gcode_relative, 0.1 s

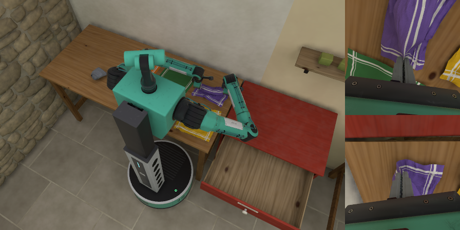R 588 -267 886, 25 5 -97, -95 -19 -26, 2. L 543 -57 872, 23 4 -97, -95 -21 -23, 2. Base. Camera -536 -533 2385, 43 29 -85, 51 -86 -4

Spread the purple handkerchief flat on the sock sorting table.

T1 G91 G1 X0.0 Y0.0 Z0.0 A0.0 B0.0 C0.0 S4.9
T2 G91 G1 X1.1 Y1.5 Z1.2 A0.2 B-0.3 C0.0 S0.0
